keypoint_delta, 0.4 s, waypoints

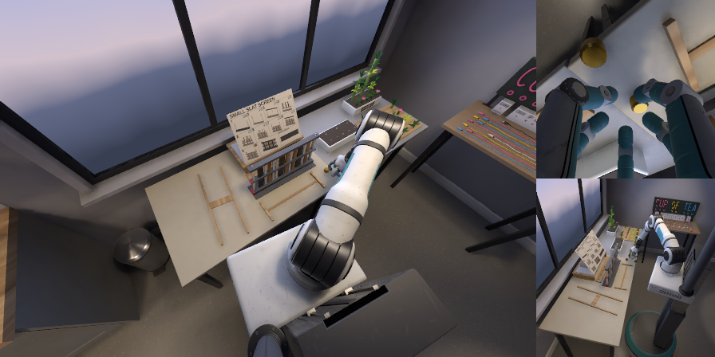R 394 945 679, -15 96 23, -54 -27 80, 40, tips 0 -28 146, 27 -9 147, 16 23 146, -17 23 146, -27 -9 146. Base. Camera 1015, 0 83 55, 100 0 0

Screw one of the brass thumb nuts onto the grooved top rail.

R509508480554492453519525439t500500500i500500500m500500500r500500500l500500500 B500500500
